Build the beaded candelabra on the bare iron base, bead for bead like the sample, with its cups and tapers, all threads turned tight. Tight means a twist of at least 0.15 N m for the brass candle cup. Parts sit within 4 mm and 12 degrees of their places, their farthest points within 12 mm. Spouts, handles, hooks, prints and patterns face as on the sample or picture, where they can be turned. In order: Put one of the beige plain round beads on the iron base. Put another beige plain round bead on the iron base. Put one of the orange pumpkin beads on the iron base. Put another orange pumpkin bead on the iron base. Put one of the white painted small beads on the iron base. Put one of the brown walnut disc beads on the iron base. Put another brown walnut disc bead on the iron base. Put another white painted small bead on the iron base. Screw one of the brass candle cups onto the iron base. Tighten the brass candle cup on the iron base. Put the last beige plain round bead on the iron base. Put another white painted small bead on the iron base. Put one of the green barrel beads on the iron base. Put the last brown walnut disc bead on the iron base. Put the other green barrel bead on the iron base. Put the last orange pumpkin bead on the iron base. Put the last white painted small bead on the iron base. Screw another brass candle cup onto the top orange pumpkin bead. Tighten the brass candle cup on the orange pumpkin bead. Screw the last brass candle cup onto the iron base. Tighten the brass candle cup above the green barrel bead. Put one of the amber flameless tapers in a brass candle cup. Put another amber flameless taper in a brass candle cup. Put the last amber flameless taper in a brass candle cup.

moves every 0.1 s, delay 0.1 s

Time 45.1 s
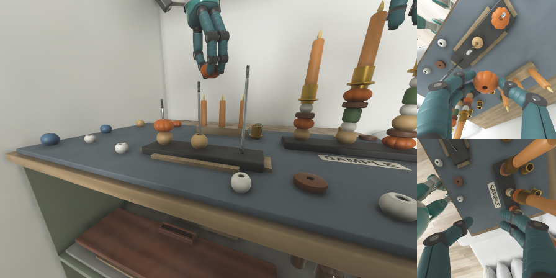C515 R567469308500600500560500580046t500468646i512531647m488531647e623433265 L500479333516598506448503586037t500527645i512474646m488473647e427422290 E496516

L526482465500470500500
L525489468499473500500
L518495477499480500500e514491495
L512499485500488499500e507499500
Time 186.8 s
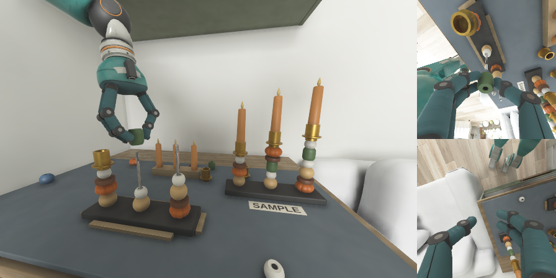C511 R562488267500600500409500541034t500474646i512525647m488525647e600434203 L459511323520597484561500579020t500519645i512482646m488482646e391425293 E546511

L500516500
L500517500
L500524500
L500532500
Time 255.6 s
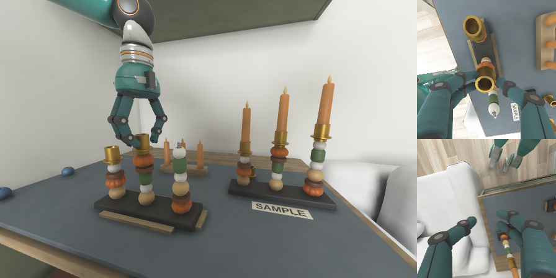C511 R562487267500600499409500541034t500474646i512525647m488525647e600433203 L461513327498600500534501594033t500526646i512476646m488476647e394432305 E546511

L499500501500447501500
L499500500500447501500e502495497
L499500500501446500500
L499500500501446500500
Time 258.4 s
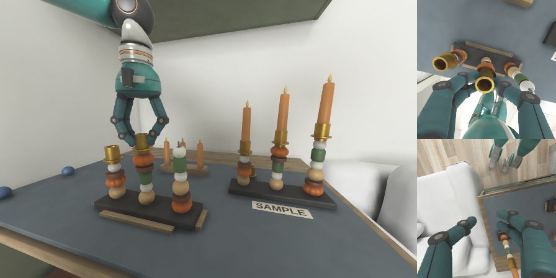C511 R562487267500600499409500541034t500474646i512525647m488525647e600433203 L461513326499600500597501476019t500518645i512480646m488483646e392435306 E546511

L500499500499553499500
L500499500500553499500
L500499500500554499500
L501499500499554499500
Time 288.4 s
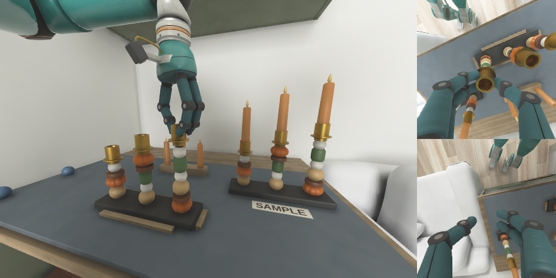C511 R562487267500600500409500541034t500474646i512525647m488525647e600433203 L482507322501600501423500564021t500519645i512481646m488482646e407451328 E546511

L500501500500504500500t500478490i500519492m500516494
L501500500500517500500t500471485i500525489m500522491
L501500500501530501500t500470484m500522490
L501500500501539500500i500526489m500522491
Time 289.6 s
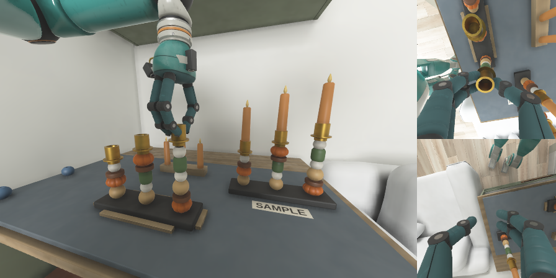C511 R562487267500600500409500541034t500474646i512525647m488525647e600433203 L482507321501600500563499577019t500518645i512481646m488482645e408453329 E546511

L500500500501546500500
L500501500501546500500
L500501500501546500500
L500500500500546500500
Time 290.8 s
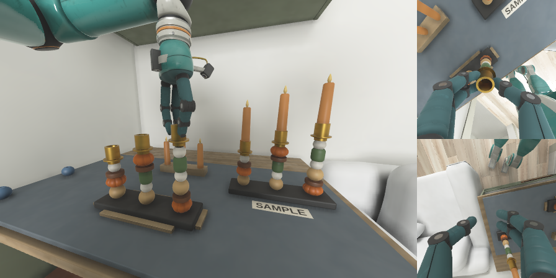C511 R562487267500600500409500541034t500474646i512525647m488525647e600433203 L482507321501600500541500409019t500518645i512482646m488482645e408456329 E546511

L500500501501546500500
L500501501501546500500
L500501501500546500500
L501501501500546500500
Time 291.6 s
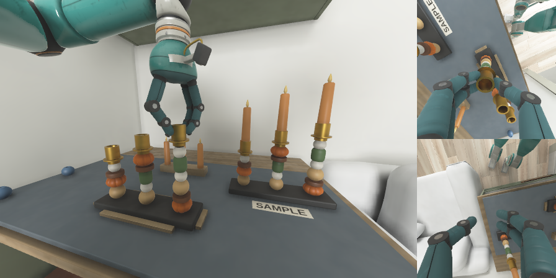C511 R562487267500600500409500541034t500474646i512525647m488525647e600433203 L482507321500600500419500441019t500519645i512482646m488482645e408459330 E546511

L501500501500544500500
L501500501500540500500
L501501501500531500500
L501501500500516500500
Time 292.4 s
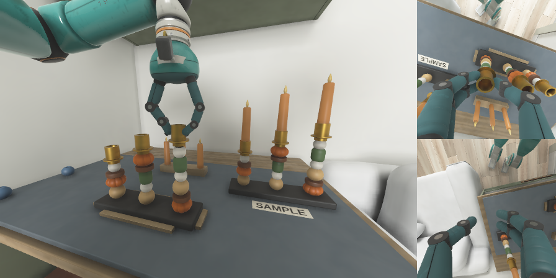C511 R562487267500600500409500541034t500474646i512525647m488525647e600433203 L481507321500600500400500499019t500518645i512481646m488482645e408461331 E546511

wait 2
Lt500471485i500524489m500521491
Lt500485495i500512496m500510497
L501501500t500501500i500500501m500500501
Lt500502500i500499500m500499500
Lt500502500i500497500m500497500
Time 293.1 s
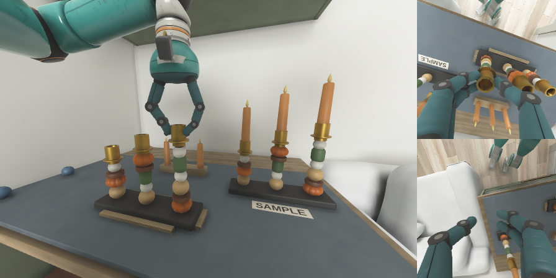C511 R562487267500600500409500541034t500474646i512525647m488525647e600433203 L482507321500600500400500498023t500521645i512480646m488481646e408461331 E546511

Lt500502499i500496499m500496499
L500501500i500497500m500497500
Lt500502500
hold
L500500500500491500500i500499500m500498500
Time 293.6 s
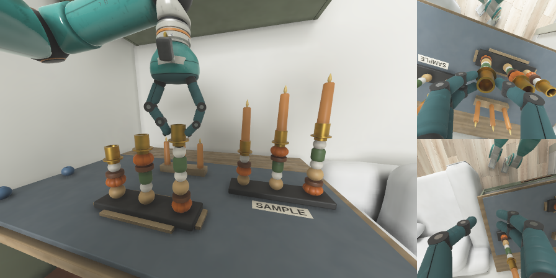C511 R562487267500600500409500541034t500474646i512525647m488525647e600433203 L482507321500600500400500498029t500523645i512477646m488478646e409461331 E546511

L500500500500477500500t500502500
L500500499500464500500i500499500m500498500
L500500499500454500500m500499501
L500500499500449500500m500499501
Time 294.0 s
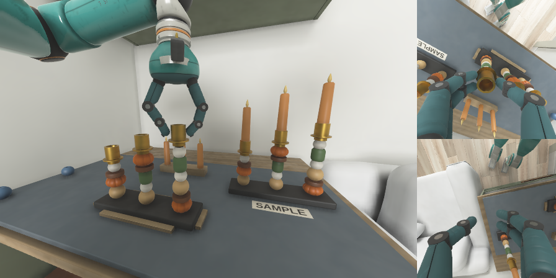C511 R562487267500600500409500541034t500474646i512525647m488525647e600433203 L482507321500600500408500460032t500525645i512476646m488476646e408460331 E546511

L500500500500447500500t500500501
L500500500500447500500
L501500499500447500500
L501500499500447500500
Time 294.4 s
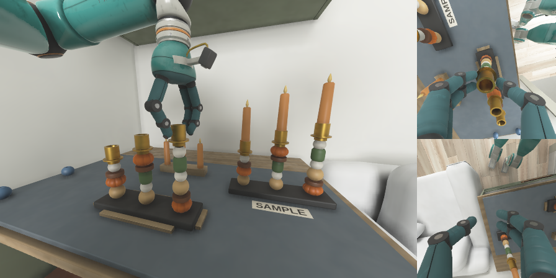C511 R562487267500600500409500541034t500474646i512525647m488525647e600433203 L482507321500600501463501407033t500526646i512476646m488475647e408459331 E546511

L501500500500447500500
L501500500500447500500
L500500500500448500500
L501500500500448500500
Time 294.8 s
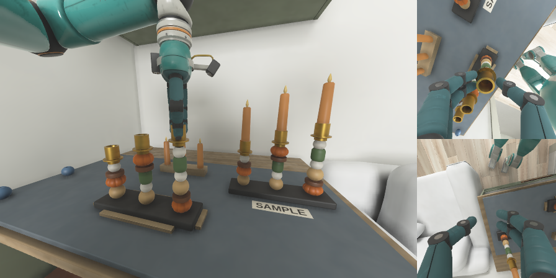C511 R562487267500600500409500541034t500474646i512525647m488525647e600433203 L482507321500600500539500408033t500526646i512476646m488475647e409458331 E546511

L501500500500447500500
L501500501500447500500e499495499
L500500501500447500500
L500500501500447500500
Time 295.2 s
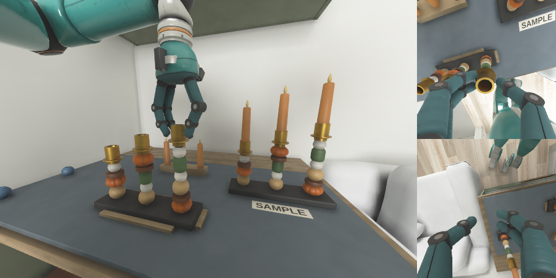C511 R562487266500600500409500541034t500474646i512525647m488525647e599433203 L482507321500600500593500462033t500526646i512476646m488475647e408457330 E546511

L500501500500447500500
L501500501500447500500
L500500501500447500500
L500500501500447500500
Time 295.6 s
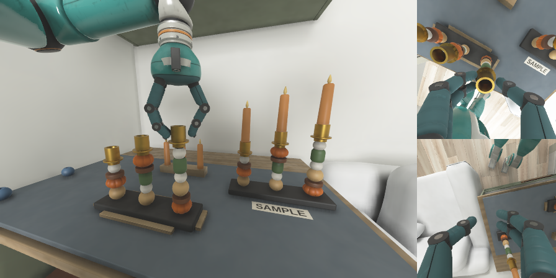C511 R562487267500600499409500541034t500474646i512525647m488525647e600433203 L483508321500600500592500539033t500526646i512476646m488475647e408456330 E546511

L500500500500447500500
L500500501500448500500
L499500501500448500500
L499500500500447500500
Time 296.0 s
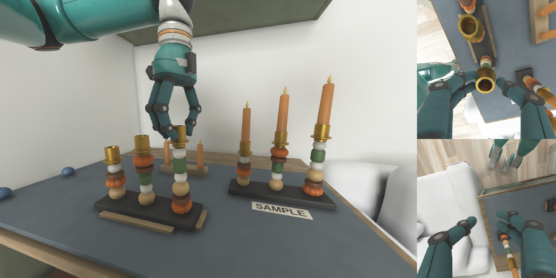C511 R562487267500600500409500541034t500474646i512525647m488525647e600433203 L482508321500600500538500592033t500526646i512476646m488475647e408455329 E546511

L499500500500447500500
L499500500500447500500
L499500500500447500500t500498500m500501500
L499500500500452500500t500494500i500504501m500505500
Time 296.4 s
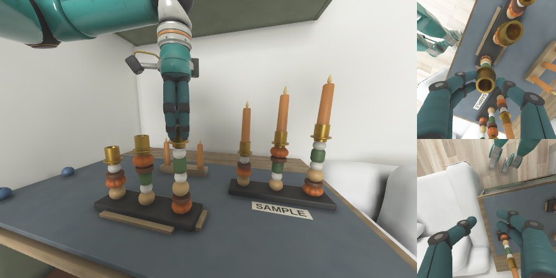C511 R562487267500600500409500541034t500474646i512525647m488525647e600433203 L482508321500600501462500592033t500525646i512476646m488475647e408454329 E546511

L500500500500460500500
L500500500499473500500t500494500i500504500m500505500
L500500500499488500500t500499500i500506500m500505500
L500500500500506500500i500501500m500505500
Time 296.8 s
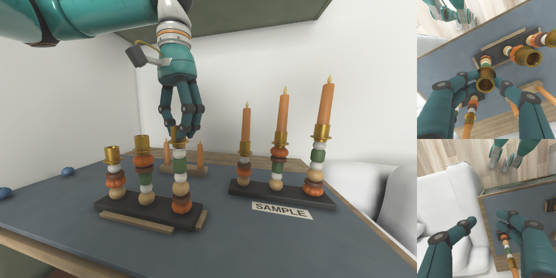C511 R562487267500600500409500541034t500474646i512525647m488525647e600433203 L482508322500600500422500562024t500521646i512479647m488480647e407454329 E546511

L500500500500523500500t500491497i500506498m500505498
L500501500500537500500t500478491i500515494m500513495e499498499
L500500500500546500500t500469484i500523490m500521491
L501500499500551500500t500475488i500519492m500517493
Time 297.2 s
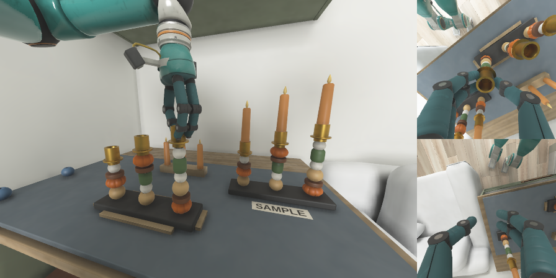C511 R562487267500600499409500541034t500474646i512525647m488525647e600433203 L482507322500600500451500587020t500519645i512480647m488482646e408453329 E546511

L500499499500553500500t500473487i500522491m500519492
L500499499500554500500t500471485i500524490m500521491
L500499499501554500500t500474487i500522491m500519492
L500499499501553500500t500471485i500524490m500521491
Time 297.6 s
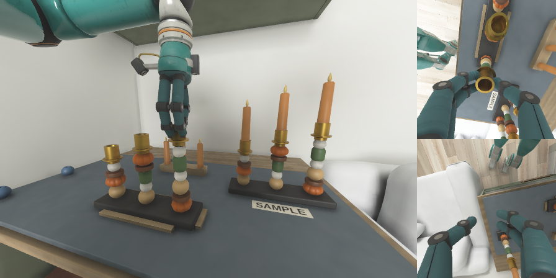C511 R562486267500600500409500541034t500474646i512525647m488525647e600433203 L482507321500600500527500596020t500518645i512480646m488483646e408455330 E546511

L500499500500553500500t500468482i500526488m500523489
L499499500500553500500
L499499500500553500500e500497499
L499499500500553500500
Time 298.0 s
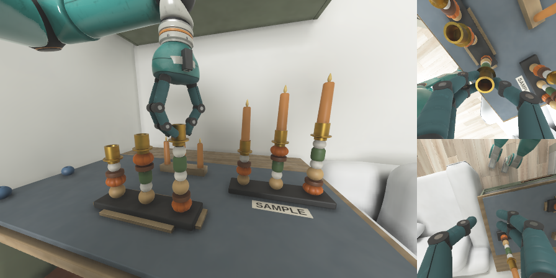C511 R562486267500600500409500541034t500474646i512525647m488525647e600433203 L483507321500600500587500549019t500518645i512480646m488483646e409455330 E546511

L499499500500553500500
L499499501501554499500
L499499501501554499500
L499499501500553500500
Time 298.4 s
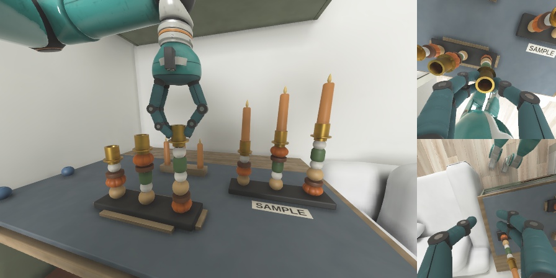C511 R562487267500600499409500541034t500474646i512525647m488525647e600433203 L482508320500600500596500472019t500518645i512480646m488483646e408456330 E546511

L500499501500553500500
L500499501500553500500
L500499502500553499500
L500499502500554499500
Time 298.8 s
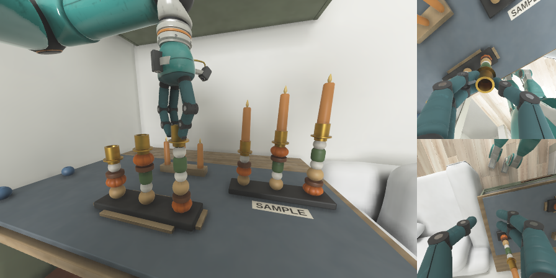C511 R562487267500600500409500541034t500474646i512525647m488525647e600433203 L482508320499600500548500412019t500518645i512480646m488483646e408457330 E546511

L500499501500553499500
L501499501500553499500
L501499501500553500500e501501501
L501498501501554500500
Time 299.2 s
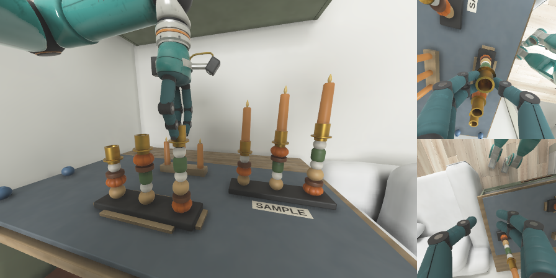C511 R562487267500600499409500541034t500474646i512525647m488525647e600433203 L481508321500600500472500404019t500518645i512480646m488483646e408458330 E546511

L501498501500554499500
L501499501500553499500
L502498501500553500500
L502498500500549500500
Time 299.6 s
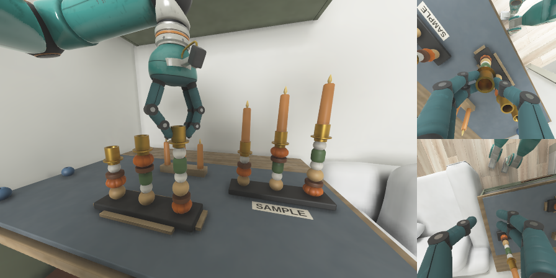C511 R562487267500600499409500541034t500474646i512525647m488525647e600433203 L481508321500600501412500452019t500518645i512480646m488483646e408460330 E546511

L502499500500541500500
L501498500500527500500
L501498499500512500500
hold
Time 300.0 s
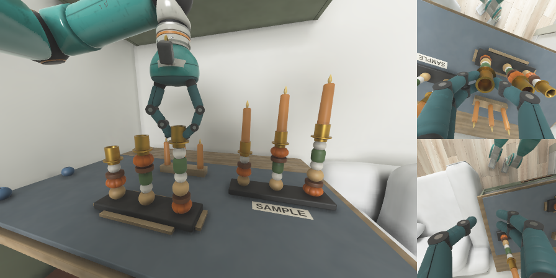C511 R562487267500600499409500541034t500474646i512525647m488525647e600433203 L481508321500600500400500502019t500518645i512480646m488483646e409462331 E546511

Lt500471485i500524490m500520491
Lt500470483i500525489m500522490
Lt500485494i500513496m500511496
L501499499t500501500i500500501m500500501
Lt500501500i500498500m500498500
Lt500502500i500497500m500497500
Lt500502499i500496499m500496499
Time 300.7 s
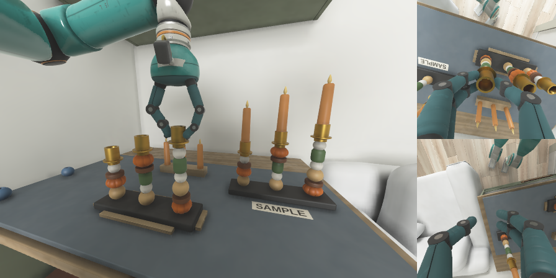C511 R562487267500600500409500541034t500474646i512525647m488525647e600433203 L482508321500600501400500502024t500521646i512479647m488481647e409462331 E546511

Lt500504500i500496500m500495500
Lt500505500i500498500
Lt500503500
L500500500500491500500
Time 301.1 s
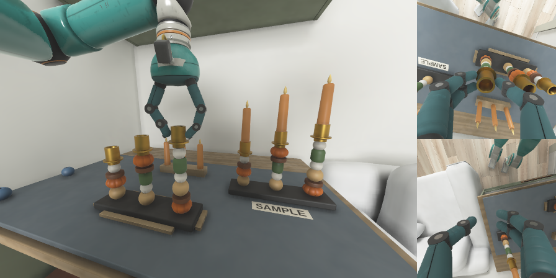C511 R562487267500600499409500541034t500474646i512525647m488525647e600433203 L482508321500600500400500502032t500525645i512475647m488477646e409462331 E546511

L500500500500478500500
L500500499500464500500
L500500499500454499500
L500500499500449499500m500499500
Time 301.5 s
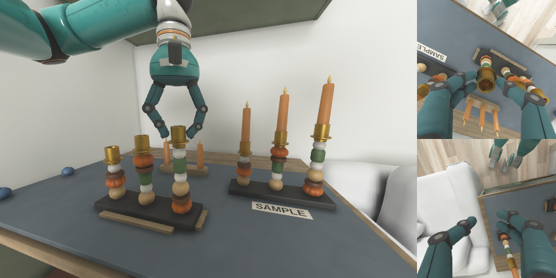C511 R562487267500600499409500541034t500474646i512525647m488525647e600433203 L482508321500600500407500464033t500526645i512475647m488476646e408461331 E546511

L500500499500447500500
L500500499500446500500
L501500499500446500500e501494499
L501499499500447500500
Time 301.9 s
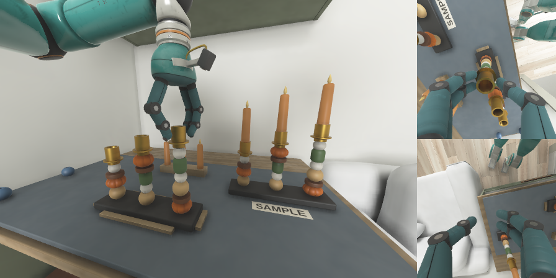C511 R562487267500600499409500541034t500474646i512525647m488525647e600433203 L482508321500600501460501408033t500526645i512475647m488475646e408459330 E546511

L501499499500447500500
L501500500501447500500
L501501500501447500500
L501500500500447500500
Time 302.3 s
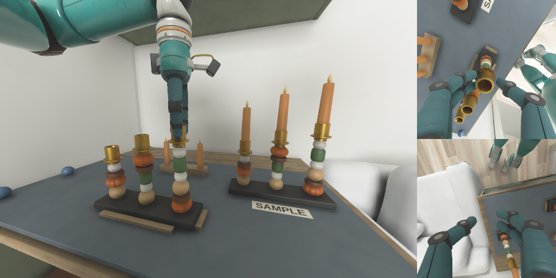C511 R562487267500600500409500541034t500474646i512525647m488525647e600433203 L482508320500600501536501407034t500526645i512475647m488475646e409458331 E546511

L501499500500447500500
L501500500500447500500
L501500501500446500500
L501500501500446500500
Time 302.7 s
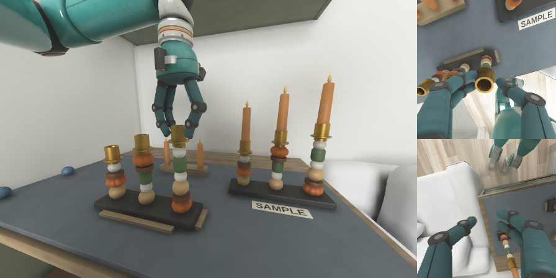C511 R562487267500600500409500541034t500474646i512525647m488525647e600433203 L483508320499600501592501460034t500526645i512475647m488475646e410458331 E546511

L500500501500447500500
L500500501500447500500
L500500502501447500500
L500500502501447500500
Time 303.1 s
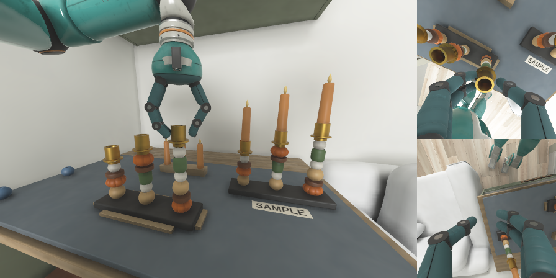C511 R562487267500600500409500541034t500474646i512525647m488525647e600433203 L483508321499600500593501537034t500526645i512475647m488475646e410457331 E546511

L500500501500447500500
L500500501500447500500e498494498
L500500501500447500500
L499500500500447500500
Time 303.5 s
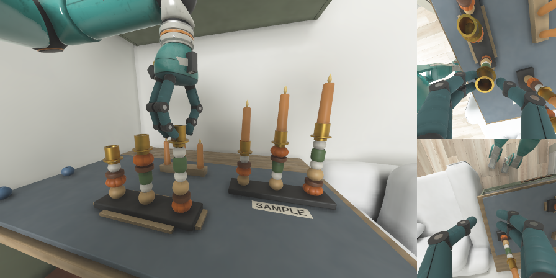C511 R562487267500600500409500541034t500474646i512525647m488525647e600433203 L483508322499600500540500592034t500526645i512475647m488475646e409455330 E546511

L499500500500446500500
L499500500501446500500
L499500500500447500500i500501500
L499500500500452500500t500495500i500505500m500504500
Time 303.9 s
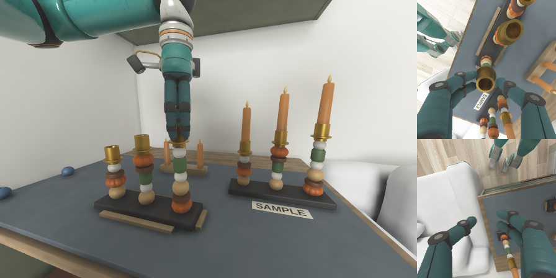C511 R562487267500600499409500541034t500474646i512525647m488525647e600433203 L482508321500600500462500593034t500526645i512475647m488475646e408454329 E546511

L499500500500459500500
L499500500500473500500i500505500m500504500
L499500500500488500500t500495500i500505500m500504500
L500500500500506500500t500501500i500499500m500504500
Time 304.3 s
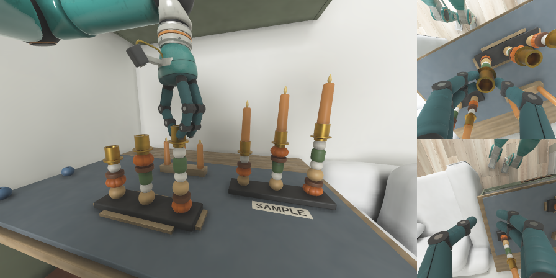C511 R562487267500600500409500541034t500474646i512525647m488525647e600433203 L482508322500600500422500563025t500522645i512479647m488479646e408453329 E546511

L501500500500523500500t500501500m500504500
L501500501500537500500t500498499i500502499m500499500
L501500500500547500500t500484494i500513496m500508497
L501500500500551500500t500475490i500520493m500516494
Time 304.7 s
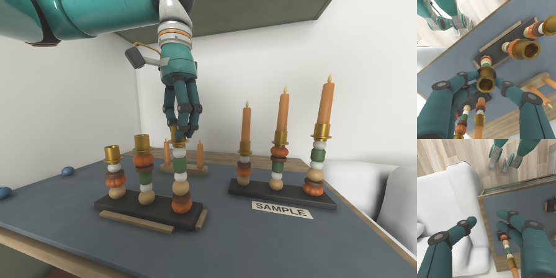C511 R562487267500600499409500541034t500474646i512525647m488525647e600433203 L482508322500600500452500588024t500521645i512479647m488481646e408454329 E546511

L501500500500553500500t500480492i500518494m500515495
L501500499500553500500t500478490i500520493m500516494e501501501
L501500499500553500500t500478490i500521492m500517493
L501500499500554500500t500477489
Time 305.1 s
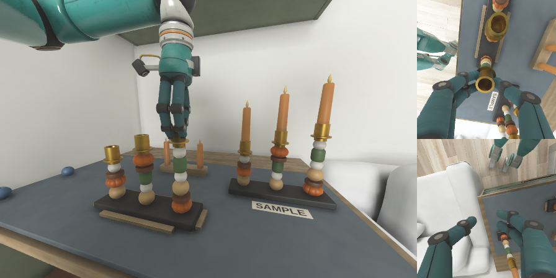C511 R562487267500600499409500541034t500474646i512525647m488525647e600433203 L483507321500600500527500596020t500519645i512480647m488483646e409455330 E546511

L501500499500554500500i500522492m500517493
L500500499500553500500t500476488i500522491
L500500499500553500500i500523491m500518492
L500500500500553500500t500475488m500519492e501500500
